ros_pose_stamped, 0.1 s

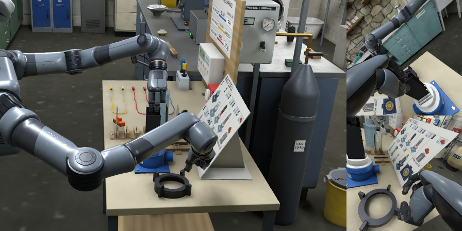R 640 -275 962, -21 30 -93, 82 57 0, 7, tips 17 30 107, 25 62 109, 6 44 75, -13 40 67. L 590 -24 1077, -2 -7 -100, 28 96 -8, 0, tips 17 -40 123, 24 -57 125, 6 -56 125, -13 -42 57. Camera 24 -1535 1744, 36 84 -39, 93 -37 6
right_pose: {position: {x: 0.6396, y: -0.2754, z: 0.9618}, orientation: {x: -0.455, y: -0.870, z: -0.085, w: 0.167}}
right_gripper: {position: 0.0070}
right_thumb: {thumb_x: 0.0168, thumb_y: 0.0295, thumb_z: 0.1073}
right_index: {index_x: 0.0254, index_y: 0.0625, index_z: 0.1086}
right_middle: {middle_x: 0.0056, middle_y: 0.0436, middle_z: 0.0747}
right_ring: {ring_x: -0.0131, ring_y: 0.0402, ring_z: 0.0665}
left_pose: {position: {x: 0.5899, y: -0.0238, z: 1.0769}, orientation: {x: -0.139, y: -0.989, z: 0.038, w: 0.005}}
left_gripper: {position: 0.0001}
left_thumb: {thumb_x: 0.0167, thumb_y: -0.0398, thumb_z: 0.1228}
left_index: {index_x: 0.0244, index_y: -0.0566, index_z: 0.1246}
left_middle: {middle_x: 0.0056, middle_y: -0.0561, middle_z: 0.1245}
left_ring: {ring_x: -0.0135, ring_y: -0.0423, ring_z: 0.0571}

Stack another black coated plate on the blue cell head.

right_pose: {position: {x: 0.6395, y: -0.2753, z: 0.9618}, orientation: {x: -0.455, y: -0.870, z: -0.085, w: 0.167}}
right_gripper: {position: 0.0069}
right_thumb: {thumb_x: 0.0168, thumb_y: 0.0290, thumb_z: 0.1074}
right_index: {index_x: 0.0254, index_y: 0.0626, index_z: 0.1086}
right_middle: {middle_x: 0.0056, middle_y: 0.0436, middle_z: 0.0749}
right_ring: {ring_x: -0.0133, ring_y: 0.0402, ring_z: 0.0657}
left_pose: {position: {x: 0.5899, y: -0.0238, z: 1.0771}, orientation: {x: -0.140, y: -0.989, z: 0.038, w: 0.005}}
left_gripper: {position: 0.0055}
left_thumb: {thumb_x: 0.0167, thumb_y: -0.0358, thumb_z: 0.1228}
left_index: {index_x: 0.0249, index_y: -0.0602, index_z: 0.1246}
left_middle: {middle_x: 0.0056, middle_y: -0.0602, middle_z: 0.1245}
left_ring: {ring_x: -0.0133, ring_y: -0.0419, ring_z: 0.0574}
